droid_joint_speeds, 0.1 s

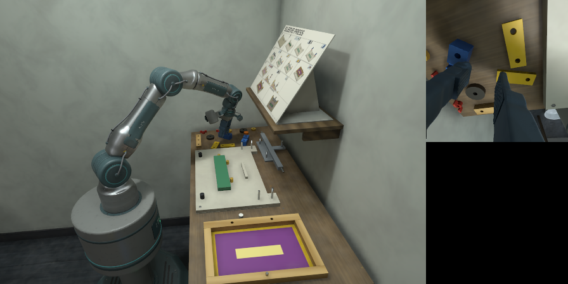R joints -33 40 77 15 71 -120, 510 389 859, -24 14 -96, -54 -84 2, 40. Torso joints 23. Base. Camera 404 -854 1491, 4 88 -48, 100 -7 -6

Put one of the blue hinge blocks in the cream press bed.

[-0.04, 0.28, -0.49, 0.03, 0.15, 0.38, 0.55, 0.000, 0.000, 0.000, 0.00]
